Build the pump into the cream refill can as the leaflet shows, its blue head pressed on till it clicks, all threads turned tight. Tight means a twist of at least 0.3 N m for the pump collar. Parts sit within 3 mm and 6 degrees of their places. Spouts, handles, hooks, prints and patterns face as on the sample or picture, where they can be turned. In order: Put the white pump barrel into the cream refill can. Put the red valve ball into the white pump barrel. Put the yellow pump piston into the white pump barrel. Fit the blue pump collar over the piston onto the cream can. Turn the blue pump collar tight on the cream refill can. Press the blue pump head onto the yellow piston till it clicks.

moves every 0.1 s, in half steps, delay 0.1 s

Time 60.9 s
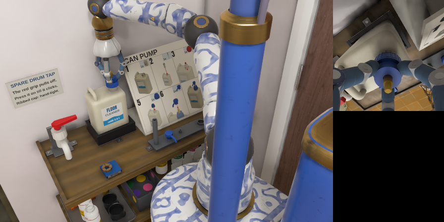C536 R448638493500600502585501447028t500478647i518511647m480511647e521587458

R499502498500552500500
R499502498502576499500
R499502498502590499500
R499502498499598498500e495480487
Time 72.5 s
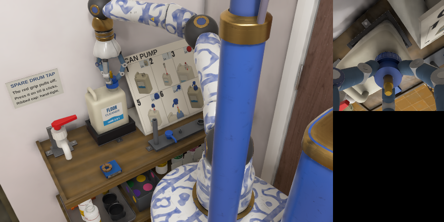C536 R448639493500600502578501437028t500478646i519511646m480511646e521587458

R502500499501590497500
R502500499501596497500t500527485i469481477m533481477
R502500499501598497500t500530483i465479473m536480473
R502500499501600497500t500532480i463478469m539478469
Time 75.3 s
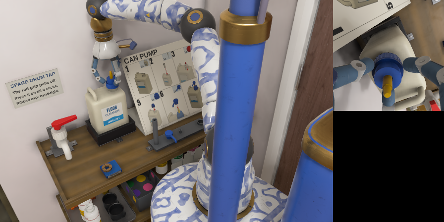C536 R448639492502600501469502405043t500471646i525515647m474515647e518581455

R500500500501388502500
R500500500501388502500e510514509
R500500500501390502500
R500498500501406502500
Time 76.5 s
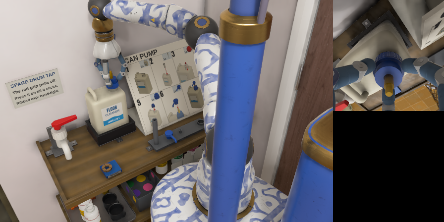C536 R448639492500600502582502443037t500473646i523513647m477513647e521588459

Rt500504500i495498500m505497500
Rt500504501i495498500m505497500
Rt500499500i495497499m506497499
Rt500501500i497499499m504498499
Rt500514494i482490491m518490490
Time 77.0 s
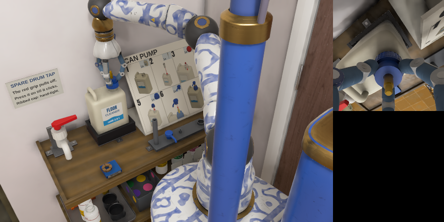C536 R448639492500600502582502443031t500476647i521511648m480511648e521588459

Rt500526486i468482478m531482478
Rt500533479i460478466m539477466
Rt500532480
Rt500531481i461476467m540478466
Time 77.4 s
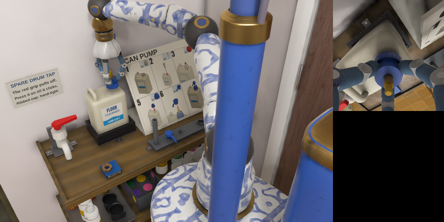C536 R448639492500600502582501443027t500479646i519512647m481510647e521588459

hold
hold
R500500500500530500500
R500502500502562499500
R500502500502588499500e497480488
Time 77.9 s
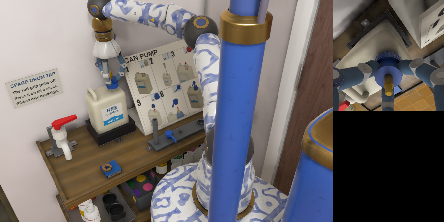C536 R448639492501600501577500436027t500479646i519511647m481510647e520588459

R501502502502604499500
R501502502502612499500
R503502501503612497500m540479466
R503502501502612495500
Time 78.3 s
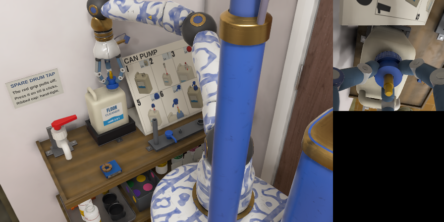C536 R448639493501600501517501402027t500479646i519512647m481510647e519584456

R503502501500612496500e490480487
R504502500500612496500
R504502499500610496500
R504502499500598494500
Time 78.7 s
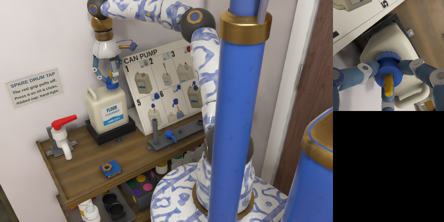C536 R448639493501600500449500414027t500479646i519512647m481510647e518580454

R504502499500578494500t500524487i469480477m533484477
R504502499500546494500t500508496i488492494m513494494
Rt500499500i501500500m499500500
Ri501501500m499500500
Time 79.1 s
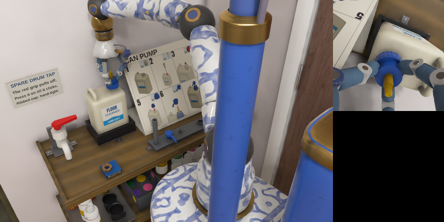C536 R448639493501600500408500461028t500479646i519512647m481511647e517578453

Rt500498500i502501500m498500500
Rt500498500i502501500m498500500
Rt500498500
Rt500499500m498500501
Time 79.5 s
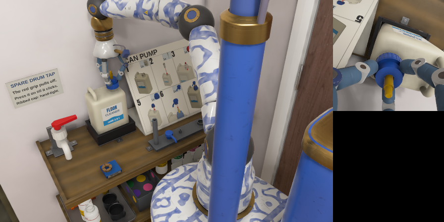C536 R449639493502600499406502465033t500475646i522513648m479512646e517578452

R500502500500494500500i502501500m496501501
R500502500500474500500t500493500i508504499m490505500e499498498
R500502500500448500500t500491500m488506500
R499500498499426503500m490506500
R499500498499412503500m498502500
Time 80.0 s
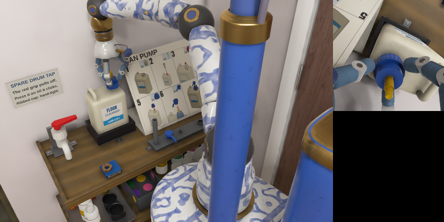C536 R449639493503600499414502448047t500470646i527516647m471516647e517579453

R500500500501406502500t500499501i501500500m502500500
R500498500501406502500m503499500e506510509
R500498500501404502500
R499500498501406502500
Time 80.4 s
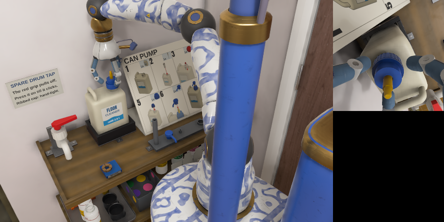C536 R448639493502600501465501406053t500466647i530517647m469518647e518582455

R500500500501406502500
R500500500501408502500
R500500500499416503500
R500500500498428501500e503508503
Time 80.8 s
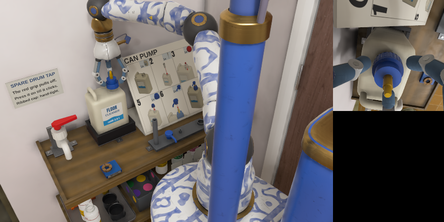C536 R448639493501600502524502403052t500466647i530517647m470517647e520585457

R500508500500442500500
R499514498501454502500
R500518500501468502500
R503518501500480500500
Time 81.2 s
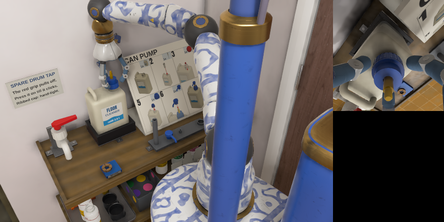C536 R448641492500600502570501429052t500466647i530517647m470517647e521587458

R502512499500490500500
hold
hold
Rt500504500i497499500m502499500
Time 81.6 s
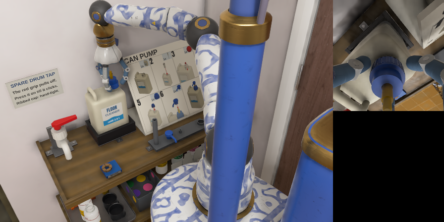C536 R448644492500600502577501436052t500466647i530517647m470517647e522589459

Rt500506500i496497500m504497500
Rt500506500i496497500m504497500
Rt500503500i496497500m504497500
Rt500500499i495498500m504498500
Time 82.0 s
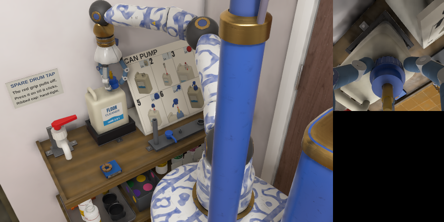C536 R448644492500600502577502436043t500471647i526515647m474515647e522589459

Ri495498500m505498500
Rt500508497i493496497m507496497
Rt500522492i478487489m522488489
Rt500533484i465480476m535480476
Rt500535481i462478471m538478471
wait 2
R501498497500524500500t500533482
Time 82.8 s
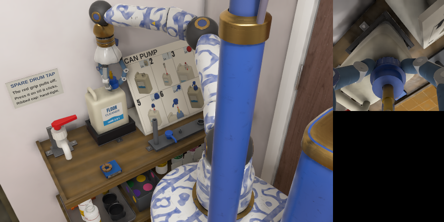C536 R448644493500600502576502436037t500473646i523513646m477513646e522589459

R499498498499550498500
R499498498499570498500
R500498500499584498500
R502498499499590498500
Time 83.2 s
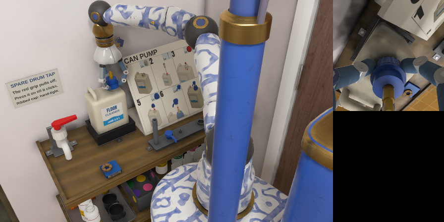C536 R448644493501600502553501415037t500473646i523512646m477513646e521587459

R499498498501590497500
R499498498501590497500
R499498498499590498500e489482489
R500498500499586498500
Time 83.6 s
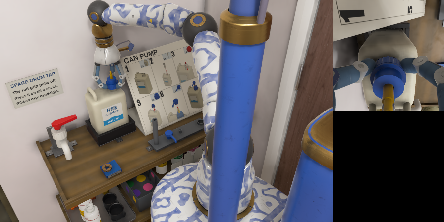C536 R448644493502600502491502400037t500473646i523512646m477513646e520585457

R500498500499578498500
R501498497499562498500
R501498497499548498500
R499498498500526500500
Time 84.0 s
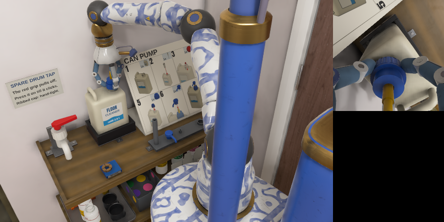C536 R448644493502600500443502418037t500473646i523512646m477513646e518582455

hold
Ri461479471m537478473
hold
R502498499497504499500
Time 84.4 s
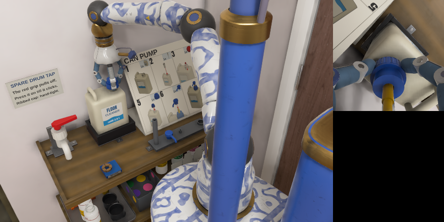C536 R448644493502600500430502428037t500473646i523512646m477513645e518581455

R500498500499528498500
R500498500499550498500
R500498500500556500500e494486490
R499498498500548500500
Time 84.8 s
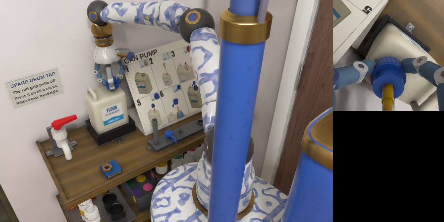C536 R448644493502600500418502443037t500473646i523512646m477513645e517581454

R499498498499530498500
Ri459481470m535476473
hold
hold
